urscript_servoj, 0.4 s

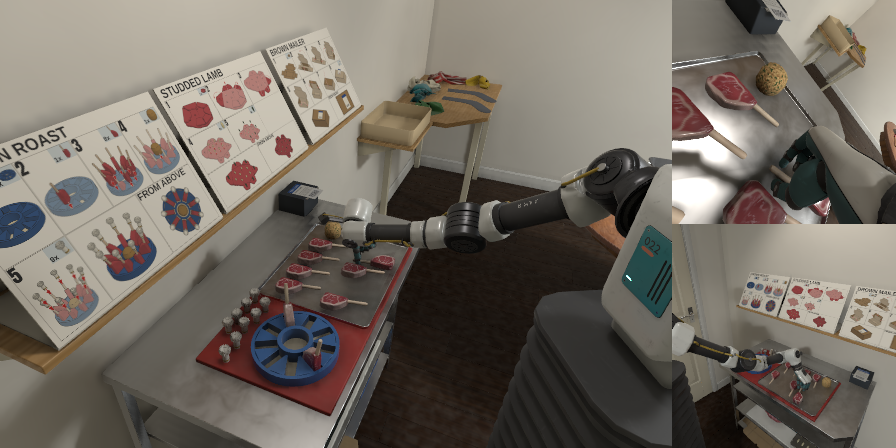R joints 33 36 33 1 -74 83, 376 -653 35, -5 18 -98, -29 -94 -16, 8, tips 15 30 124, 15 63 125, 6 43 74, -10 40 66, -21 39 59. Torso joints 444. Base. Camera 593 443 884, -11 -83 -54, -99 11 3
servoj([0.5746, 0.6199, 0.5829, 0.0152, -1.2923, 1.4438])
rq_move(233)
set_thumb([0.015, 0.030, 0.124])
set_index([0.015, 0.063, 0.125])
set_middle([0.006, 0.043, 0.074])
set_ring([-0.010, 0.040, 0.066])
set_little([-0.021, 0.039, 0.059])
set_torso([0.444])
set_base([0.000, 0.000, 0.0000])

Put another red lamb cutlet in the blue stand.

servoj([0.5764, 0.6161, 0.5701, 0.0120, -1.2804, 1.4460])
rq_move(254)
set_thumb([0.015, 0.035, 0.124])
set_index([0.017, 0.056, 0.125])
set_middle([0.006, 0.044, 0.073])
set_ring([-0.010, 0.040, 0.065])
set_base([0.000, 0.000, 0.0002])
